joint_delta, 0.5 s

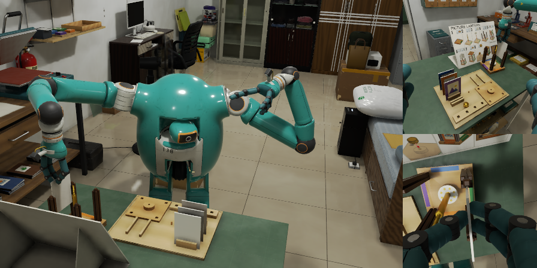R joints 105 85 -82 90 -77 94 -36, 494 -391 206, -3 -5 -100, -43 -90 6, 0, tips 0 -9 145, 12 6 147, -12 7 146. L joints 34 59 62 142 -61 90 -72, 280 247 413, 59 -75 -29, -78 -62 3, 126, tips 0 75 145, 12 -74 147, -12 -74 147. Torso joints 453. Base. Camera 1618 30 873, -91 4 -40, 2 100 4

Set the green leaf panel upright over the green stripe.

R444495490521476434510500t500508496i500492497m500493496 B500500500
